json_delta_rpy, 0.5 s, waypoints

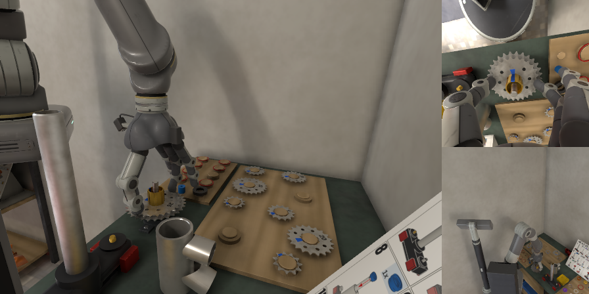R 341 -218 66, 0 0 -100, 83 56 0, 78, tips 0 -53 177, 30 95 177, 0 49 178, -30 95 176. Camera 259 -678 320, 42 85 -31, 90 -44 4

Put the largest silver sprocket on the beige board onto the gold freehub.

{"arm": {"position": {"x": 0.3, "y": 0.1, "z": 19.0}, "rotation": {"roll": 0.0, "pitch": 0.1, "yaw": 1.0}, "grip": 0.50, "thumb": {"thumb_x": 0.0, "thumb_y": -7.1, "thumb_z": -1.1}, "index": {"index_x": 0.0, "index_y": 30.0, "index_z": -20.0}, "middle": {"middle_x": 0.0, "middle_y": -9.5, "middle_z": -11.4}, "ring": {"ring_x": 0.0, "ring_y": 30.0, "ring_z": -19.0}}}
